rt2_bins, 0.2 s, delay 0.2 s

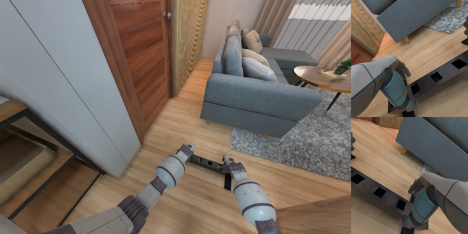R 791 -214 114, 0 -1 -100, 100 -1 0, 76, tips 21 10 153, 30 106 155, 6 106 155. L 793 70 114, 0 -1 -100, -100 1 0, 76, tips 21 -10 153, 30 -106 155, 6 -106 154. Base. Head 20 46. Camera 303 27 1071, 65 24 -72, 34 -94 0

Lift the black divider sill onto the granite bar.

0 128 128 109 128 128 128 101 128 120 128 128 132 127 128 130 128 128 129 108 128 128 128 100 128 128 128 128 128 128 128 128 128 128 128 128 128 128
